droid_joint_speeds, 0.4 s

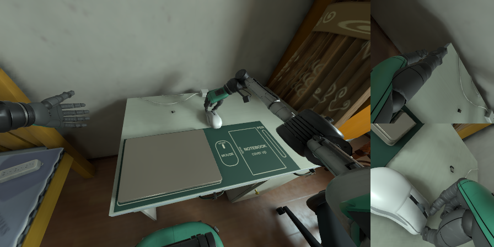R joints 73 36 -48 44 97 -80 -96, 649 -289 775, 18 4 -98, 2 100 4, 10, tips 14 29 124, 15 64 125, 7 44 74, -10 40 67, -21 39 60. L joints 23 55 -4 119 66 -60 114, 568 218 940, 41 -88 -25, -60 -47 65, 34, tips 69 -88 87, 32 -133 108, 6 -141 114, -21 -133 109, -46 -112 94. Torso joints 178. Base. Head -13 36. Camera 176 -20 1221, 65 -18 -73, -22 -97 5

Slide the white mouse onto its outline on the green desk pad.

[0.00, 0.02, 0.01, 0.04, 0.00, -0.01, 0.02, 0.90, 0.003, 0.001, 0.000, 0.000, 0.000, 0.000, 0.000, 0.000, 0.000, 0.000, 0.000, 0.000, 0.000, 0.000, 0.000, 0.00, 0.00, 0.00, 0.00, 0.00, 0.00, 0.00, 0.65, 0.000, 0.000, 0.000, 0.000, 0.000, 0.000, 0.000, 0.000, 0.000, 0.000, 0.000, 0.000, 0.000, 0.000, 0.000, 0.000, 0.000, 0.000, 0.000, 0.00, 0.00]
